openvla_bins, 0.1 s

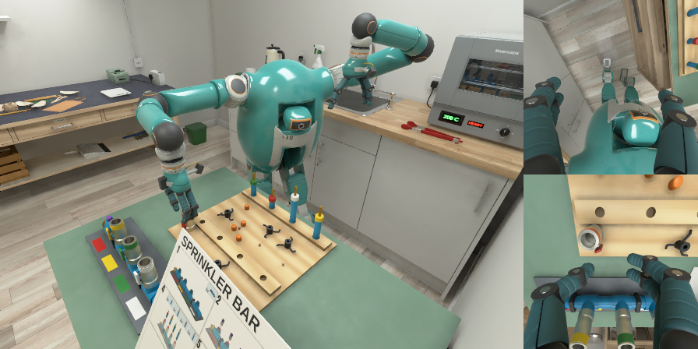R -228 107 799, -2 84 54, 72 39 -58, 44, tips 0 -31 145, 12 30 146, -12 30 147. L 305 -248 968, -2 85 53, -94 17 -30, 126, tips 0 75 145, 12 -74 147, -12 -74 147. Base. Camera 635, 2 -84 -53

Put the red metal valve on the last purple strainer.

128 128 128 128 128 128 89 128 128 128 128 128 128 128 128 128 128 128 128 128 128 128 255 128 128 128 128 128 128 128 128 128 117 123 128
